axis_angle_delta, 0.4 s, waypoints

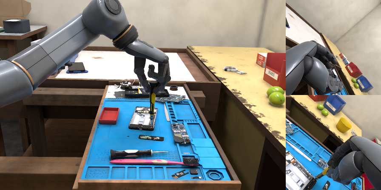R 745 -160 125, 8 -2 -100, 95 -30 8, 4, tips 17 35 123, 24 56 125, 6 54 124, -14 43 56. L 549 23 160, 89 -45 -2, -45 -89 -5, 43, tips 17 -17 124, 26 -76 125, 6 -76 125, -13 -40 67. Camera 451 -746 353, 39 85 -36, 91 -40 3

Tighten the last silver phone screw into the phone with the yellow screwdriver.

right position: 0.2 -0.1 -0.2; rotation: 0.02 0.02 -1.00 19.0; gripper: 0.0; thumb: 0.1 1.1 -0.3; index: 0.0 -0.6 -0.2; middle: 0.0 -0.4 -0.2; ring: 0.0 0.0 0.0
left position: 0.0 0.0 0.0; rotation: -0.32 -0.06 0.95 0.2; thumb: 0.0 0.0 0.0; index: 0.0 0.0 0.0; middle: 0.0 0.0 0.0; ring: 0.0 0.0 0.0
